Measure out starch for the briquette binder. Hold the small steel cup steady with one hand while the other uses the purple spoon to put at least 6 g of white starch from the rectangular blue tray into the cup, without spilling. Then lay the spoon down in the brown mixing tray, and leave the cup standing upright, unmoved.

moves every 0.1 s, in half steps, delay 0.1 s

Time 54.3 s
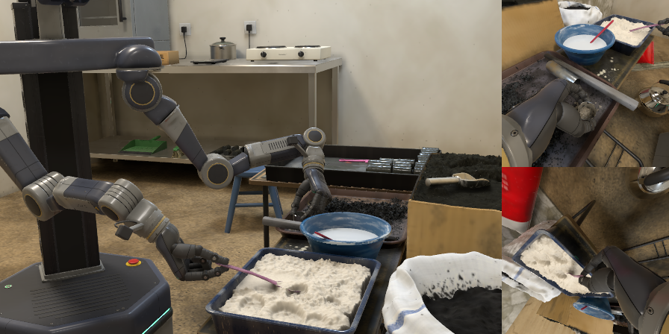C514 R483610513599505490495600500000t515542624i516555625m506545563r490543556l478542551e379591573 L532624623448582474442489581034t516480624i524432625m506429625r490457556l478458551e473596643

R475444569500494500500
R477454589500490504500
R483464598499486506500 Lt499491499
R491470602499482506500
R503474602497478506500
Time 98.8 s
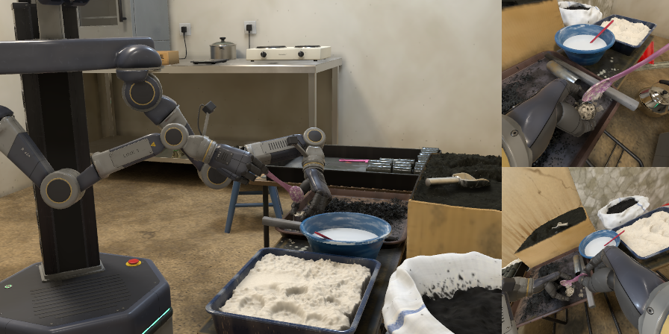C514 R505587603565553555563503422000t516543624i517555625m506545563r490543556l478542551e383591588 L532624623448582474442489581034t515480624i524432625m507429625r490457556l478458551e473596643

hold
hold
hold
hold
hold
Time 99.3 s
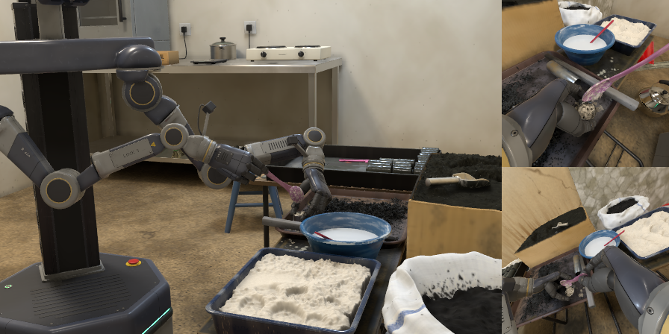C514 R505587603565553555563503422000t516543624i517555625m506545563r490543556l478542551e383591588 L532624623448582474442489581034t515480624i524432625m507429625r490457556l478458551e473596643

hold
hold
hold
hold
hold
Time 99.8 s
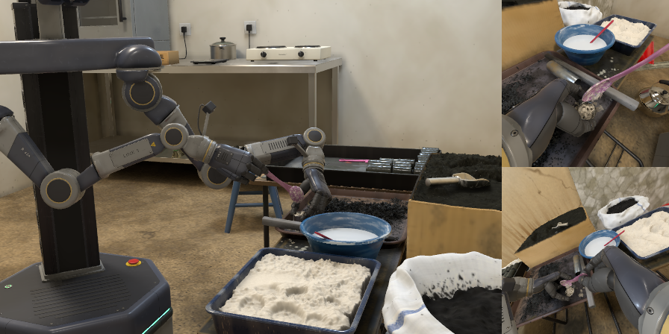C514 R505587603565553555563503422000t516543624i517555625m506545563r490543556l478542551e383591588 L532624623448582474442489581034t515480624i524432625m507429625r490457556l478458551e473596643

hold
hold
hold
hold
hold
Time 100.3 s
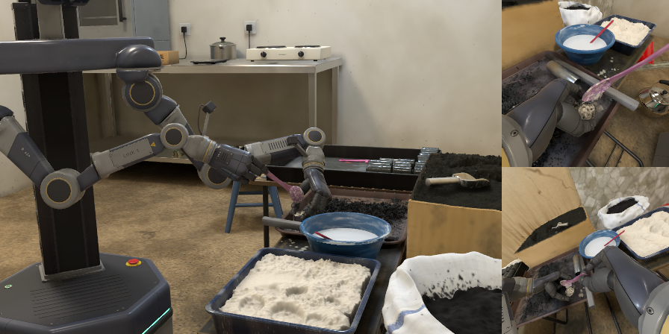C514 R505587603565553555563503422000t516543624i517555625m506545563r490543556l478542551e383591588 L532624623448582474442489581034t515480624i524432625m507429625r490457556l478458551e473596643

hold
hold
hold
hold
hold
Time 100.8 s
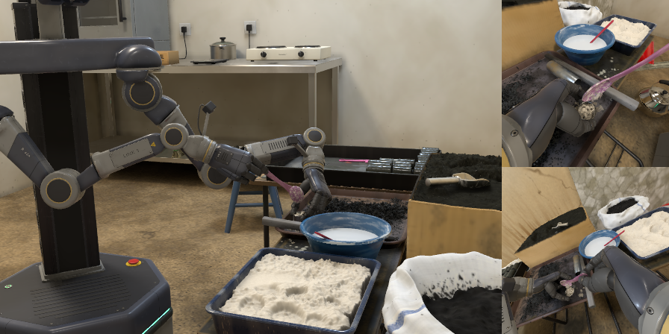C514 R505587603565553555563503422000t516543624i517555625m506545563r490543556l478542551e383591588 L532624623448582474442489581034t515480624i524432625m507429625r490457556l478458551e473596643

hold
hold
hold
hold
hold
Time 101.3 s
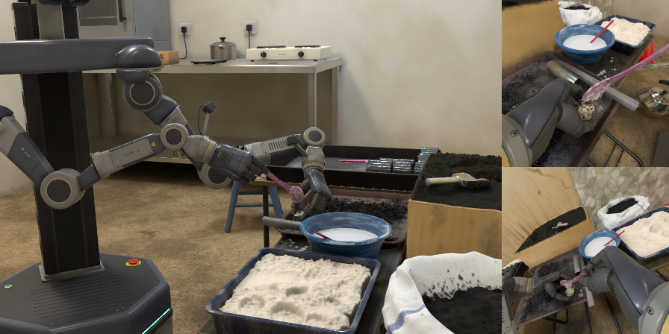C514 R505587603565553555563503422000t516543624i517555625m506545563r490543556l478542551e383591588 L532624623448582474442489581034t515480624i524432625m507429625r490457556l478458551e473596643

hold
hold
hold
hold
hold
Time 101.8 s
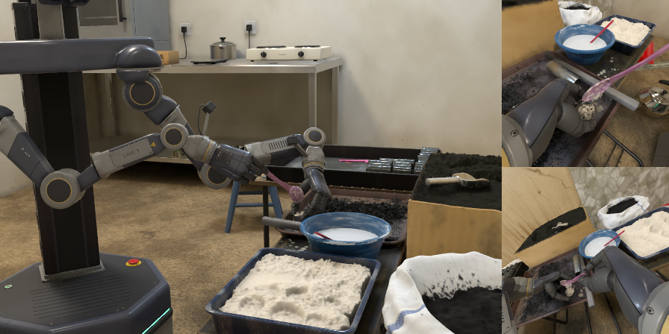C514 R505587603565553555563503422000t516543624i517555625m506545563r490543556l478542551e383591588 L532624623448582474442489581034t515480624i524432625m507429625r490457556l478458551e473596643

hold
hold
hold
hold
hold
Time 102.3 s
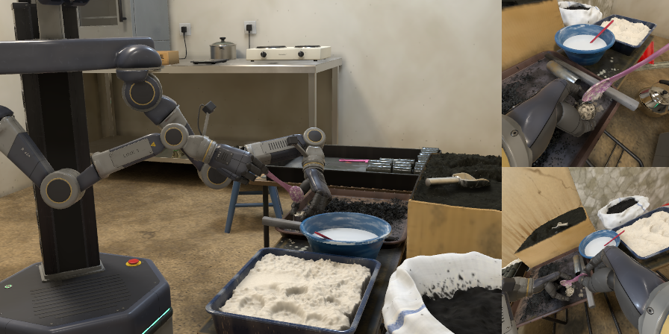C514 R505587603565553555563503422000t516543624i517555625m506545563r490543556l478542551e383591588 L532624623448582474442489581034t515480624i524432625m507429625r490457556l478458551e473596643

hold
hold
hold
hold
hold
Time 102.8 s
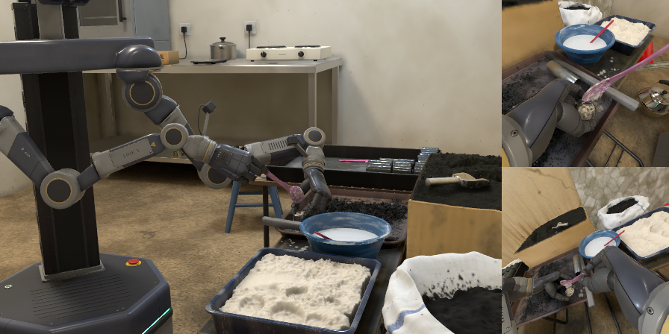C514 R505587603565553555563503422000t516543624i517555625m506545563r490543556l478542551e383591588 L532624623448582474442489581034t515480624i524432625m507429625r490457556l478458551e473596643

hold
hold
hold
hold
hold
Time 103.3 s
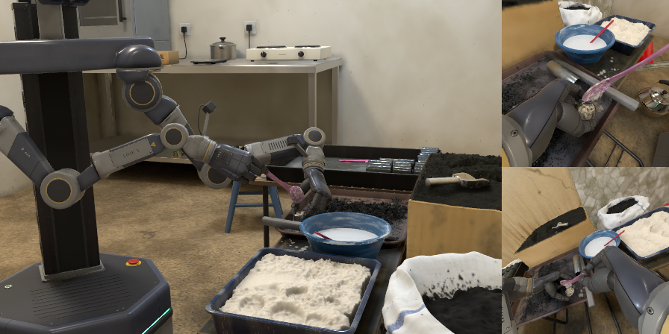C514 R505587603565553555563503422000t516543624i517555625m506545563r490543556l478542551e383591588 L532624623448582474442489581034t515480624i524432625m507429625r490457556l478458551e473596643

Rt506529485i504476488
hold
hold
hold
hold
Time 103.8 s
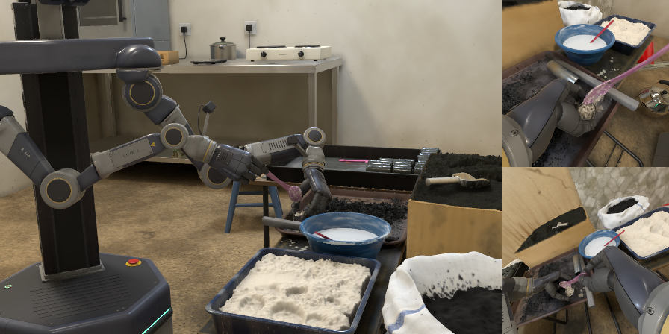C514 R505587603565553555563503422000t516543624i517555625m506545563r490543556l478542551e383591588 L532624623448582474442489581034t515480624i524432625m507429625r490457556l478458551e473596643

hold
hold
hold
hold
hold
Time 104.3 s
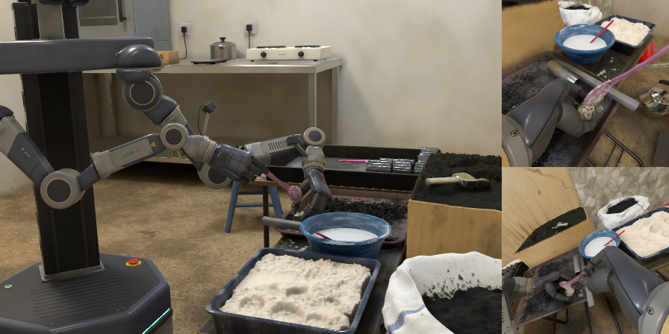C514 R505587603565553555563503422000t516543624i517555625m506545563r490543556l478542551e383591588 L532624623448582474442489581034t515480624i524432625m507429625r490457556l478458551e473596643

hold
hold
hold
hold
Rt505528486
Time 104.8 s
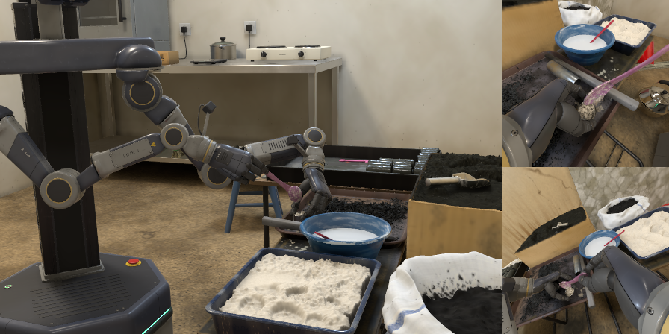C514 R505587603565553555563503422000t516543624i517555625m506545563r490543556l478542551e383591588 L532624623448582474442489581034t515480624i524432625m507429625r490457556l478458551e473596643

hold
hold
hold
hold
hold
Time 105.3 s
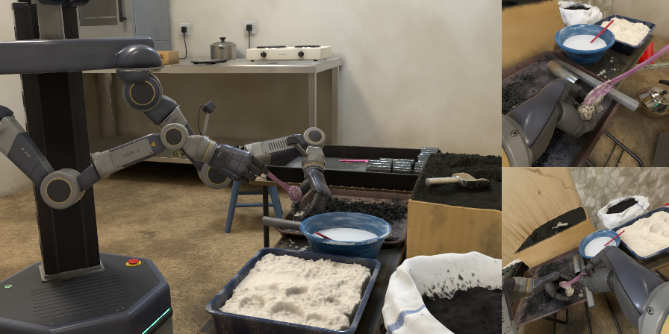C514 R505587603565553555563503422000t516543624i517555625m506545563r490543556l478542551e383591588 L532624623448582474442489581034t515480624i524432625m507429625r490457556l478458551e473596643

hold
hold
hold
hold
hold
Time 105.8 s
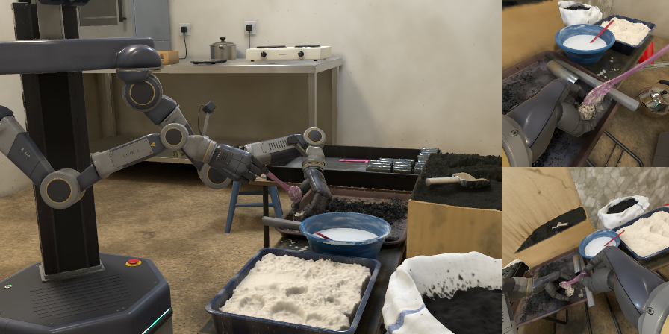C514 R505587603565553555563503422000t516543624i517555625m506545563r490543556l478542551e383591588 L532624623448582474442489581034t515480624i524432625m507429625r490457556l478458551e473596643

hold
hold
hold
hold
Lt500497500i500498500m500499500r500502503l500501501
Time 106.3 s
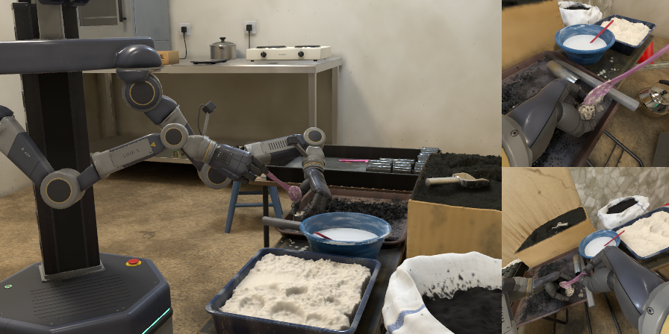C514 R505587603565553555563503422000t516543624i517555625m506545563r490543556l478542551e383591588 L532624623448582474442489581034t515480624i524432625m507429625r490457556l478458551e473596643

Lt500505500i500490500m500492500r500502507l501501504
Lt500509500i500486500m500489500r500502506l501503508
Lt500510500m500489500r500501504
Lm500494500r500500502
Lt500502500r500500502l500500502
